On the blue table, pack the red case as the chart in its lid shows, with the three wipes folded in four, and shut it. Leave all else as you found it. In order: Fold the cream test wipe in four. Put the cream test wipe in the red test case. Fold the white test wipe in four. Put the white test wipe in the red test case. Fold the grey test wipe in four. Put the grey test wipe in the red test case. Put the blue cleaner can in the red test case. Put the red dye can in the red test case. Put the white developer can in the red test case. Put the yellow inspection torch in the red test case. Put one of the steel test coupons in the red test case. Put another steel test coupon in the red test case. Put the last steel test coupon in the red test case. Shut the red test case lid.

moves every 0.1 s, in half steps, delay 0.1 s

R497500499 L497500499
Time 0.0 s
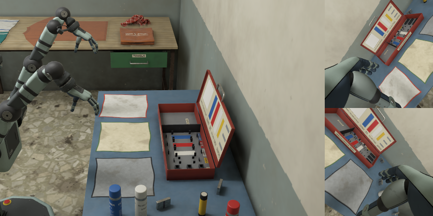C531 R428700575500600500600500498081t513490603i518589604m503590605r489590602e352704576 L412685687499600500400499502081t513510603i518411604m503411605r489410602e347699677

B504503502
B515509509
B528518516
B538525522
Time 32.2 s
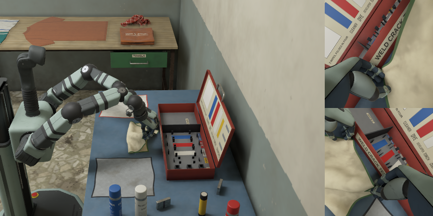C531 R487760619474597498594526521000t512538604i519546607m504534603r489538602e411713590 L493780663507600499401507510019t513477604i518445606m503445605r490444602e409722705

hold
L497502499
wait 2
L500502500
hold
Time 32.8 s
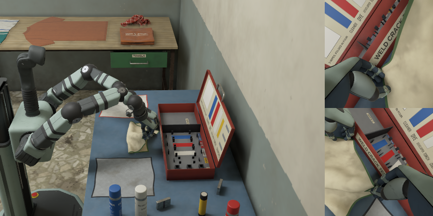C531 R486760619474597498594526521000t512538604i519546607m504534603r489538602e411713590 L493780663507600499401507510019t512477604i518445606m503445605r490444602e409722706

hold
hold
Lt500497500i500504499m500503500r500504500
Lt500495500i500506500m500504500r500506500
Lm500504500
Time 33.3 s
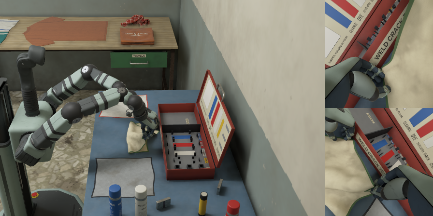C531 R486760619474597498594526521000t512538604i519546607m504534603r489538602e411713590 L493780663507600499401507510017t512476604i518447605m503446605r490446602e410722705

Lt500496500i500504500m500504500r500506500
Lt500496500i500506500m500504500r500506500
Li500506500m500504500r500506500
Lt500496500i500506500m500505500r500506500
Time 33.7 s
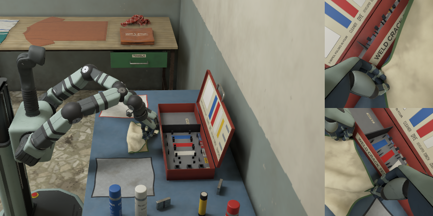C531 R486760619474597498594526521000t512538604i519546607m504534603r489538602e411713590 L493780663507600499401507510006t513471604i518453606m503451605r489453603e410722705

Lt500496500i500506499m500505500r500506500
Lt500496500i500506498m500505500r500506500
Lt500496500m500505500
Lt500495500m500505500
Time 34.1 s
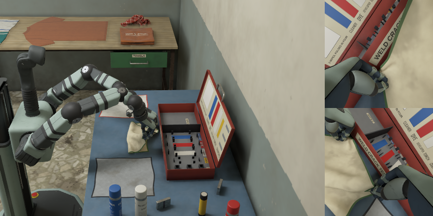C531 R486760619474597498594526521000t512538604i519546607m504534603r489538602e411713590 L493780663507600499401507510000t512468605i518459605m503457605r489460603e410722705

Lt500495500i500503499m500505500r500501499
Lt500494500
Lt500493499
L498502501t502483493i498507497m501505497
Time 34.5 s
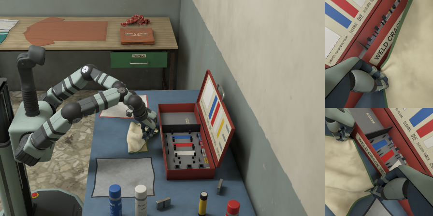C531 R486760619474597498594526521000t512538604i519546607m504534603r489538602e411713590 L493780663507600499401507510000t512466606i518458605m503461606r489462602e410722705

Lt504468485i497516492m501509494
L498500501t506460476i497523487m502512492
hold
Lt506465478
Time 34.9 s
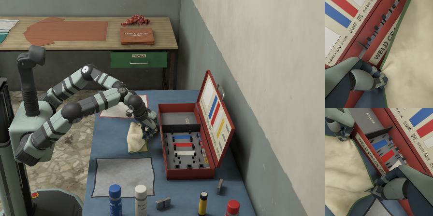C531 R487760619474597498594526521000t512538604i519546607m504534603r489538602e411713590 L493780663507600499401507510000t512458604i518459605m503462605r489462602e410722705

L497500499i497522488
Lt506469480
hold
Lm502510494
hold
hold
hold
Lt506470480
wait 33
L496498502t506472481i497521488m501509494r500499500
Lt504486491i498511494m500500498r499493501
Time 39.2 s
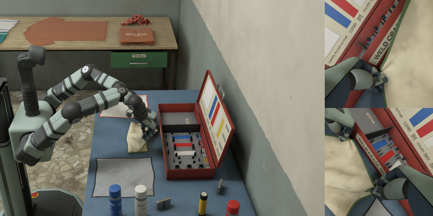C531 R487760619474597498594526521000t512538604i519546607m504534603r489538602e411713590 L493780663507600499401507510000t512455603i518459605m503463605r489462602e410722705

L494498501t502510500i500494499m499486502r499486501
L494498501501498502500t501522502i500485500m499482501r500485501
L494498501i498485501m500486501r500486500
Lt501522504i499487501m501491500r501492499
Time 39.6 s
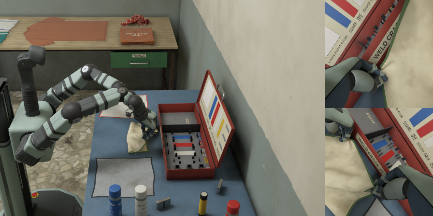C531 R487760619474597498594526521000t512538604i519546607m504534603r489538602e411713590 L492780663506600499401506509000t512457601i519455604m503454605r489451603e409722705

Li499495500m501495500r501495499
Lt500508501
Li499498500
Lt499506501
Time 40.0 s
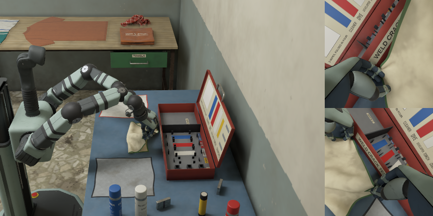C531 R486760619474597498594526521000t512538604i519546607m504534603r489538602e411713590 L492780663506600500401506509020t513476604i518444605m504444605r490442602e409722705

Lt499506500i499497501
Li500497501
hold
hold
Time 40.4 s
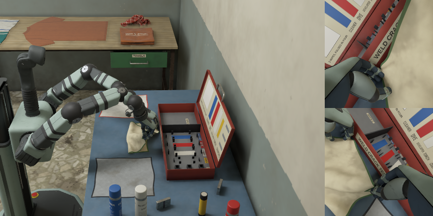C531 R486760619474597498594526521000t512538604i519546607m504534603r489538602e411713590 L492780663506600500401506509024t513480604i517444605m504443605r490442602e409722705

Li501497501
L498502501t500502501
L498500501499500503500t500498500i501500500m500501499r500502500
L497498499t501492499i500503499m500503499r500506500
L497494497500500504500t501490498i500505499m500504499r500507500
L496492495500502504500t501493499m500503500
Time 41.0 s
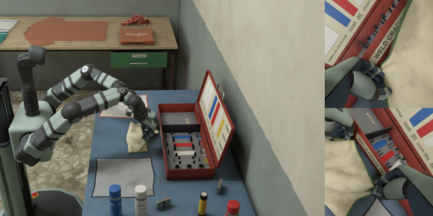C531 R487760619474597498594526521000t512538604i519546607m504534603r489538602e411713590 L492780663505600499401505509023t513479604i518444605m504444605r490444602e409722705

L496492495501502506500t499503501i500497501m500497501r500496500
L496496495501500506500
L497500495501500506500
L497504495501500506500
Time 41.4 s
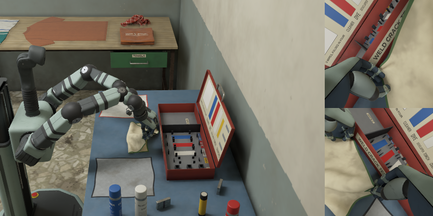C531 R486760619474597498594526521000t512538604i519546607m504534603r489538602e411713590 L491779662500600499400500510020t513476604i518444605m504444605r490445602e409722703

L498506496t500501500r500499500
hold
hold
hold
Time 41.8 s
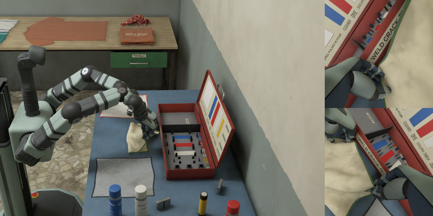C531 R487760619474597498594526521000t512538604i519546607m504534603r489538602e411713590 L491780661497600500401497510023t512478604i518443606m504442605r490442602e410722701

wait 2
L497500499
L497502499
L498504501
L498504501501500502500
Li500499500
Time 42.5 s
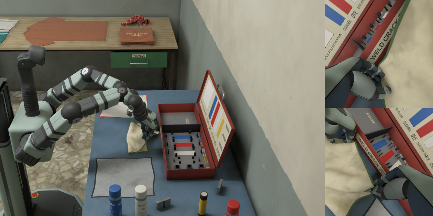C531 R486760619474597498594526521000t512538604i519546607m504534603r489538602e411713590 L491780661497600500401497510023t512478604i518443605m504443605r490442602e410722701

hold
L496506502
hold
hold
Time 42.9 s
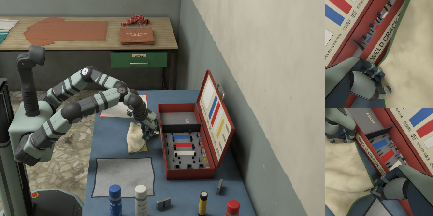C531 R486760619474597498594526521000t512538604i519546607m504534603r489538602e411713590 L491780661497600500401497510023t512478604i518443605m504443605r490442602e410722700

hold
L498504501499500498500
L496506502500500496500i500499500
L496506500502500495500m499499500
Li499498500
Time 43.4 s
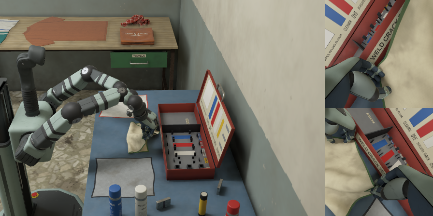C531 R486760619474597498594526521000t512538604i519546607m504534603r489538602e411713590 L491780661499600500400499510023t512478604i518443605m504443605r490442602e410722702

L498504501t500501500i500499500
L498504501500500500500i500501500
L498506501i500501500m501500500
hold
Lt501501501
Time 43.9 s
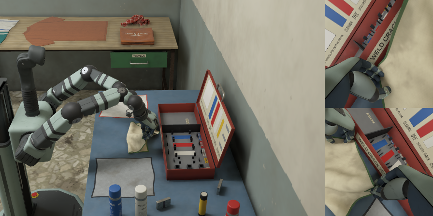C531 R486760619474597498594526521000t512538604i519546607m504534603r489538602e411713590 L491780661501600500400501510024t512478604i518443605m503442605r490442602e410722702

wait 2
Lt501502501
L498506501499500503500
L498506501500500504500
L498508501t501502500
hold
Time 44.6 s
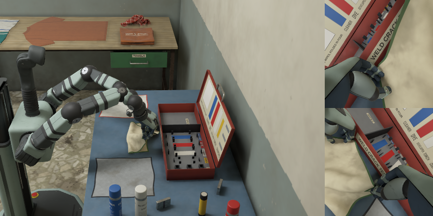C531 R486760619474597498594526521000t512538604i519546607m504534603r489538602e411713590 L491780661499600500400499510024t512478605i517443605m504442605r490442602e410722701

hold
Lt501502500
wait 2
Lt500497500i500503500m500503500r500503500
Lt500496500i500504500m500504500r500504500
Li500504500m500504500r500504500
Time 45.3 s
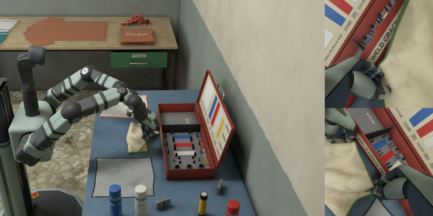C531 R486760619474597498594526521000t512538604i519546607m504534603r489538602e411713590 L491780661499600500400499510022t512478604i517444605m504443605r490443602e410722701

L496508502t500495500i500505500m500504500r500504500
Li500505500m500504500r500504500
Lt500495500i500505500m500504500r500504500
Lt500495500i500505500m500505500r500504500
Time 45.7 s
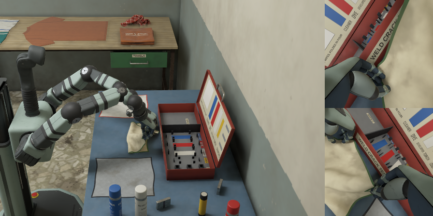C531 R486760619474597498594526521000t512538604i519546607m504534603r489538602e411713590 L491780661499600500400499510014t512475605i517449605m504448605r490448602e410722701

Lt501495500i500506500m500505500r500504500
Lt501494500i500506500m500505500r500505500
Lt501494500i500507500m500505500r500505500
Lt500493500i500507499m500505500r500505500
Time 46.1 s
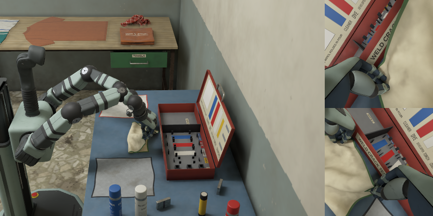C531 R486760619474597498594526521000t512538604i519546607m504534603r489538602e411713590 L491780661499600500400499510005t512471605i517454606m504454605r490454602e410722701

L498508501t500493499i500507498m500505500r500505500
Lt500498499m500505500r500505500
Lt501495499i500501500m500501500r500505500
Lt502482493i499507497m500503497
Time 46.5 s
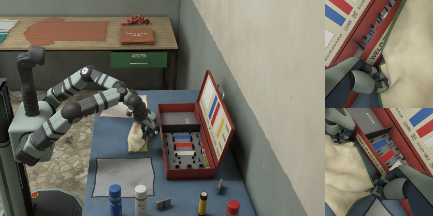C531 R486760619474597498594526521000t512538604i519546607m504534603r489538602e411713590 L491780661499600500400499510000t512469605i518460605m504459606r490459602e410722701

Lt504469485i498514493m500506495
Lt506463477i498520489m501509494
Lt507467479
Lt507471481
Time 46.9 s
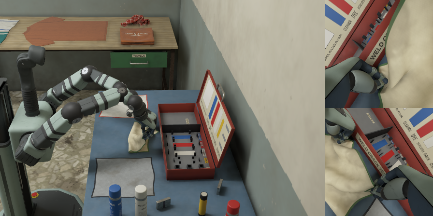C531 R487760619474597498594526521000t512538604i519546607m504534603r489538602e411713590 L491781661499600500400499510000t511458602i518462604m502460604r490462602e410722701

L496506502t507473482
hold
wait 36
L496504506
L494504511
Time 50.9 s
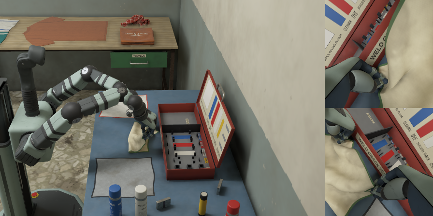C531 R486760619474597498594526521000t512538604i519546607m504534603r489538602e411713590 L491781661499600500400499510000t511457602i517462604m502460604r490462602e410722701

L493504514
L492502517
L491502519
L491502519
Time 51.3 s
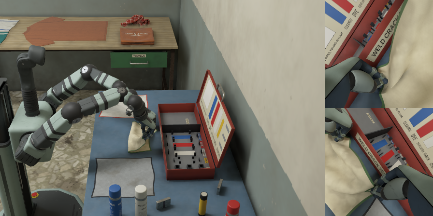C531 R486760619474597498594526521000t512538604i519546607m504534603r489538602e411713590 L490781664499600500400499510000t511457602i517462604m502460604r490462602e409722704

L492502517
L492502517
L494502516
L493502514
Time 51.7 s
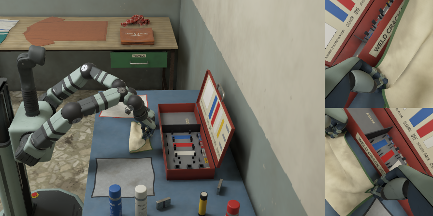C531 R486760619474597498594526521000t512538604i519546607m504534603r489538602e411713590 L489781667499600500400499510000t511457602i517462604m502459604r490462602e408721707

L496502511
hold
hold
hold
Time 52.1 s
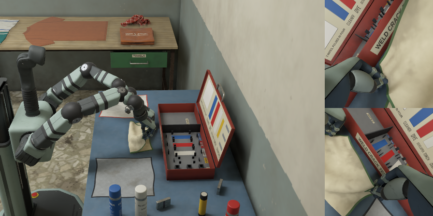C531 R486760619474597498594526521000t512538604i519546607m504534603r489538602e411713590 L489781669499600500400499510000t511457602i517462604m502460604r490462602e408721709

hold
hold
hold
hold
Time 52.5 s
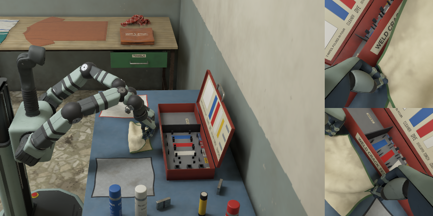C531 R486760619474597498594526521000t512538604i519546607m504534603r489538602e411713590 L489781669499600500400499510000t511457602i517462604m502460604r490462602e408721709

hold
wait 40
R498502501 L496488502500508500500
R499504503 L497476503499516498500t505481488i499511494m502505497r499495501
R498506505 L497470503500520496500t503504499i500494500m501491500r499488501
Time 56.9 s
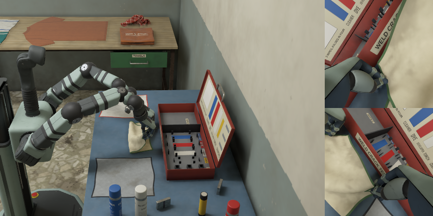C531 R487760619474597498594526521000t512538604i519546607m504534603r489538602e411713590 L489780669498600500401498512000t511457602i517462604m502459604r490462602e408721709

R498506505 L497472503501522497500t502523503i501479502m501481502r499480501
R499506503 L499482503500524500500t502526503i501479501r500480501
R499506503 L500490500500526500500t502525504i501483502m500489501r501488499
R499504503 L501494497499528498500t501513501i500490500m501492500r501492499
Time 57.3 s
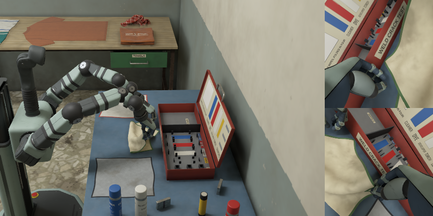C531 R487761620474597498594526521000t512538604i519546607m504534603r489538602e412714590 L489775670500600500404500528014t512472604i518447606m503445606r489445603e406720712

R499504503 L501496497500530500500
R498504505 L501496497500532500500
R497504503 L503496497500532500500
R497502503 L503498497500532500500
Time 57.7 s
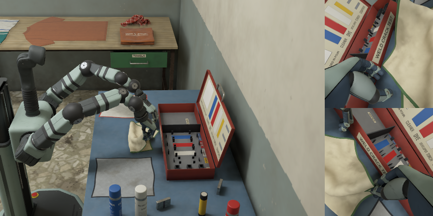C531 R487763621474597498594526521000t512538604i519546607m504534603r489538602e412714591 L489774669500600500413500550035t513484605i518437606m503437606r490437602e406721714

R499502503 L502498495500532500500
R499504503 L502496495500532500500
R497504503 L502498495500532500500
R497504503 L504498494499532498500
